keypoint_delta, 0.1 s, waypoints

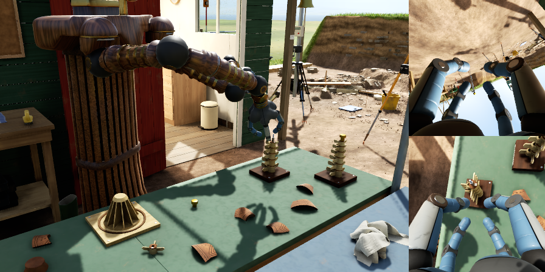R 287 512 1542, 27 84 46, 2 48 -88, 48, tips 0 -34 179, 34 0 179, 0 34 178, -34 0 178. L 328 464 2354, 62 64 45, -70 20 68, 48, tips 0 34 179, 34 0 179, 0 -34 179, -34 0 179. Base. Camera 769, 0 33 95, 100 0 0

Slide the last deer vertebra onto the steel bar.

R441517456542488487525487506t500505499i493500498m500493498r507500498 L500500500503499497497501503t500500500i500500500m500500500r501500500 B500500500
